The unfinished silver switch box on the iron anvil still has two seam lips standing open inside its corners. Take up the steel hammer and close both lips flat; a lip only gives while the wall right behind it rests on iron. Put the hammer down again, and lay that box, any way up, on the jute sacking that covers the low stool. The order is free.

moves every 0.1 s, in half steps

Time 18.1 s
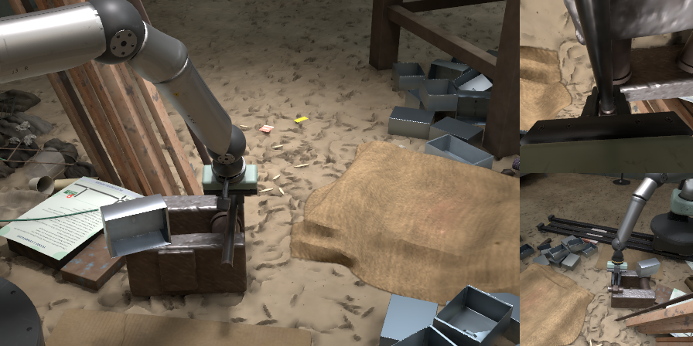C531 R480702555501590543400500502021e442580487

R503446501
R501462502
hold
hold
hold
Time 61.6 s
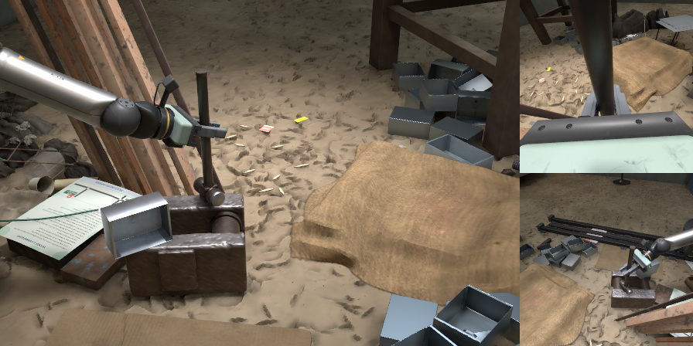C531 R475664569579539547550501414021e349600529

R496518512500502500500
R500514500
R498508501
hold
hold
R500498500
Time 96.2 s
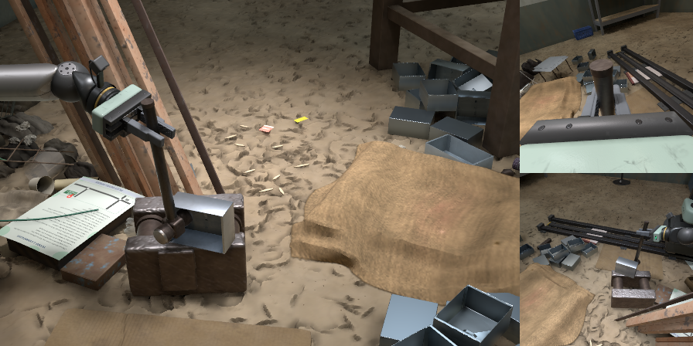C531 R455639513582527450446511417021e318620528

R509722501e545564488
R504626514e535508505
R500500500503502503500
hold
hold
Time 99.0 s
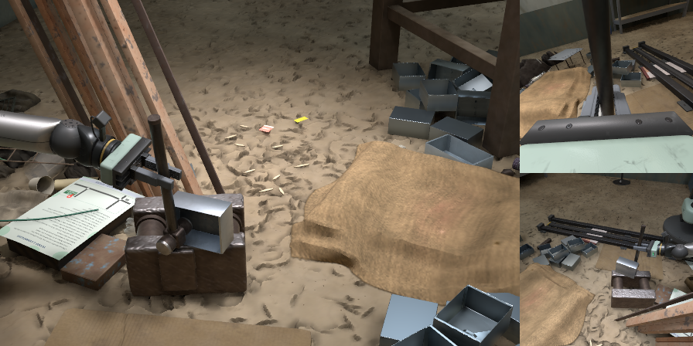C531 R457663516591521464461512409021e317627525

hold
hold
R499488498
R499480498
R498470501497502499500
R494468502498506496500
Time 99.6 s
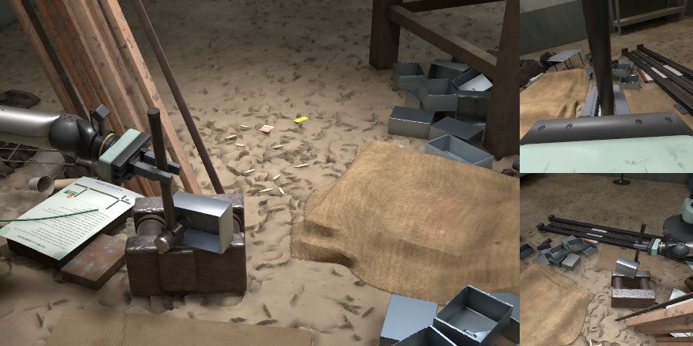C531 R456659515590520462460510409021e316625526

R493466503498508496500
R494470502498506496500
R498480501
hold
R498496501502500499500
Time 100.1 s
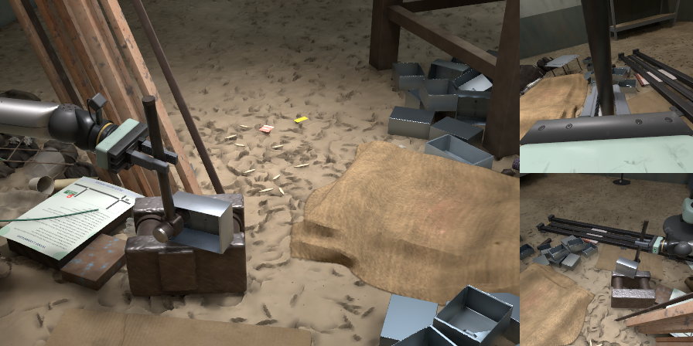C531 R455654516589518459457510410021e316623526

hold
hold
R500496504
R498496510
hold
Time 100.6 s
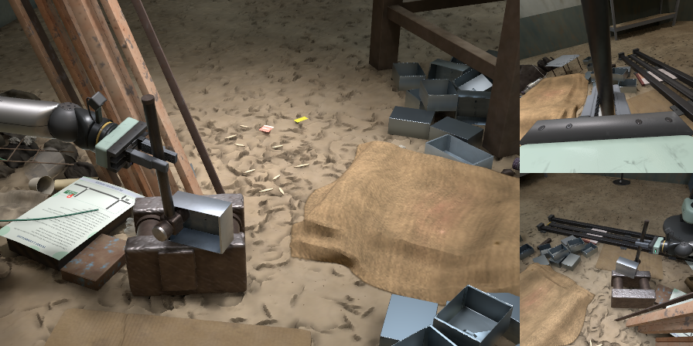C531 R455654517589518459457510410021e316623526

R499518503
R502626499e528552489
R501734497e564582482
R500682506e564548493
R499568524e535502505
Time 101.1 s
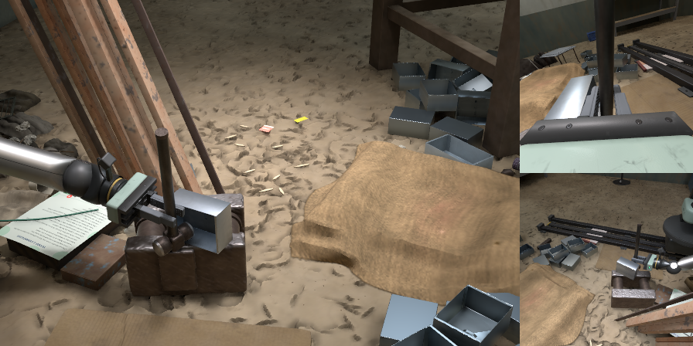C531 R456685518590515459457512411022e325634523

R503506523
R502502510500500504490
R500502504500500504490
R499502503502498504490
R499502503501498502500
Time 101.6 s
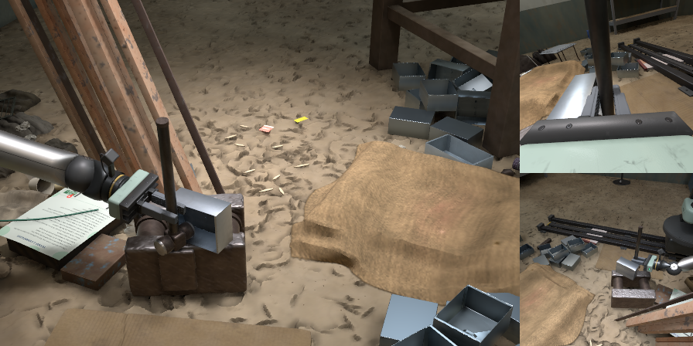C531 R456685519589517459457511410021e327631525

hold
hold
R497496499
R497490497
R495482493
R494476490
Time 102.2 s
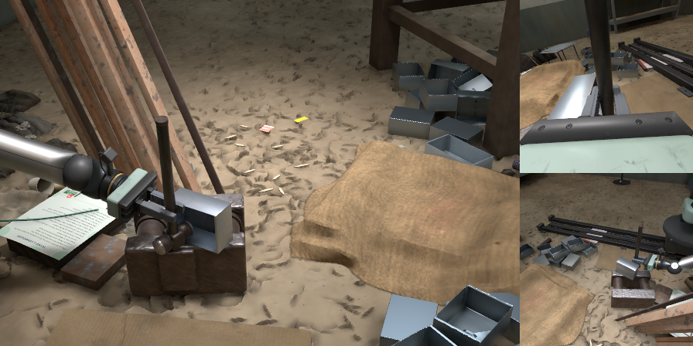C531 R456683519589518459457510410021e325630526

R490478480
R488482470
R482484462
R479484459
R481486460
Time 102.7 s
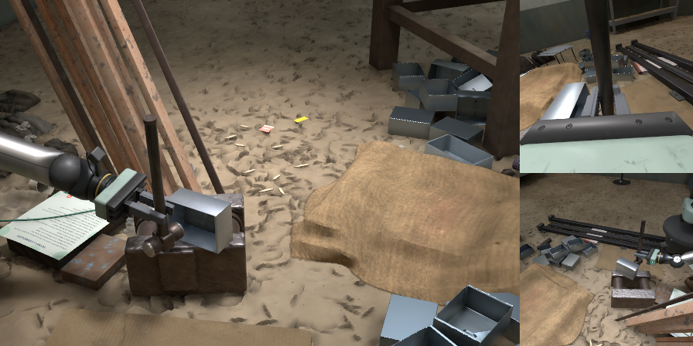C531 R452679510590518459457510410021e319628525

R484488468
R490492482499502498500
R498496494
hold
hold
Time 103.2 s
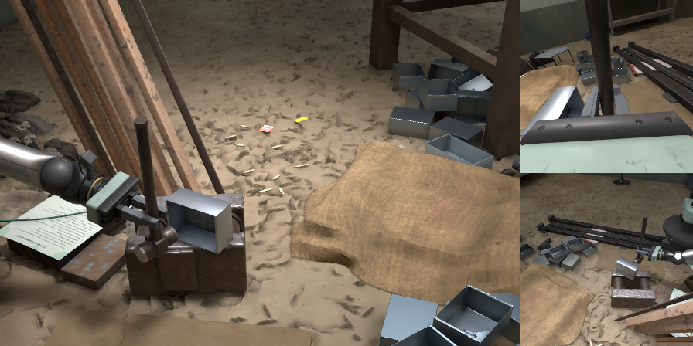C531 R450678506589517458456510411021e316628524

R491496510498492501500
R482496520494484502500
R474498530493476503500
R470498536491470504500
R469498539491472504500
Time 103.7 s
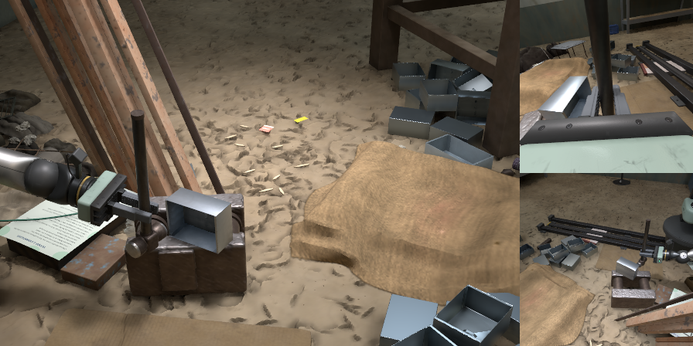C531 R444678512595518474473504404021e306631520

R473500539493478503500
R482504540494484502500
R488506540496490502500
R495508539
R497510536
